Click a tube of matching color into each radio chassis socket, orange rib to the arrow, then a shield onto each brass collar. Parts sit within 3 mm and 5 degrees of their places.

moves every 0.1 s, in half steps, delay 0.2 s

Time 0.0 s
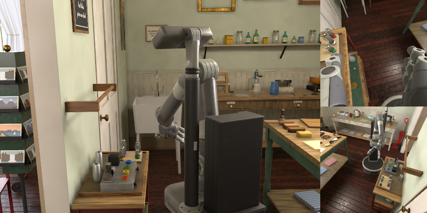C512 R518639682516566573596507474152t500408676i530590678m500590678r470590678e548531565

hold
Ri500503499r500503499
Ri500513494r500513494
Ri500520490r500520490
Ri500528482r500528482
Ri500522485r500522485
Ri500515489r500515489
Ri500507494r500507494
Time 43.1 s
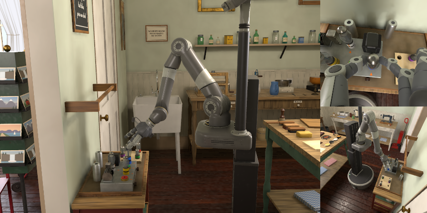C512 R454652688430572496494500600025t500474675i530607671m500522677r470607671e533509695

Ri500494503r500494503
R500502500
R500508500i500494503r500494503
R500514500
R500518500
R501522502
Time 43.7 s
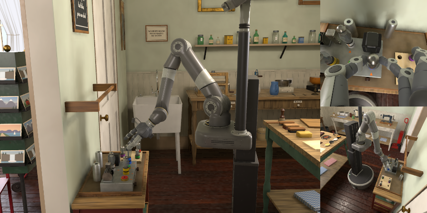C512 R454653688430572496494500600025t500474675i530598675m500522677r470598675e533509695

R501524502
R501524502
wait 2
R501518502
R501510502
R501502502
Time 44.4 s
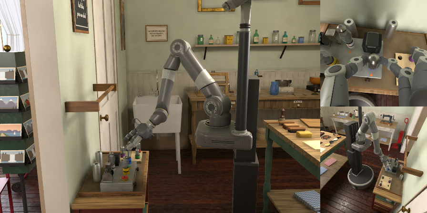C512 R454654688429571496494499600025t500474674i530596676m500522677r470596676e531511696

R501494502
hold
R501494502
hold
hold
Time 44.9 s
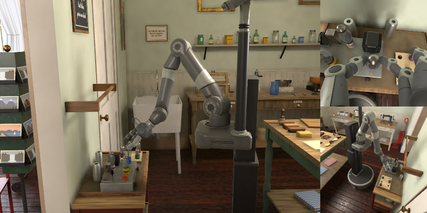C512 R454653688431572496494500600025t500474675i530596676m500522677r470596676e533510695

R501498502t500521492m500469486
Rt500501500m500499500
Rt500498500m500501500
R501494502t500498500m500502500
R499476503t500497500m500503500
R502456504499498498500t500495500i500508496m500508500r500508496
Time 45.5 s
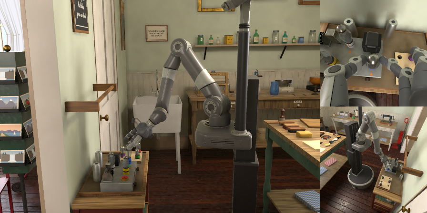C512 R454653688430572496494499600030t500471675i530596676m500524678r470596676e532510695

R502450508500494496500t500493500i500517490r500517490
R503456514499492494500t500496500i500519489r500519489
R503462519500492491500i500516489r500516489e551480503
R504462521500490491500i500514490r500514490e553484511
R505470518501492493500i500510492m500501500r500510492e545492522
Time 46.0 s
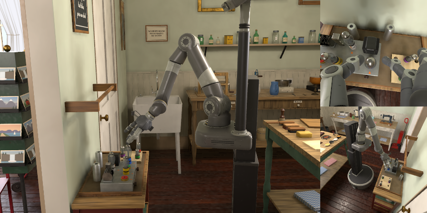C512 R455642690433574493490500600043t500465676i530612667m500531677r470612667e544503693

R504484516500494496500e531500525
R501494511
R501496511501496497500i500501499r500501499
R503496510501496497500
R506500508498496496500e519510533
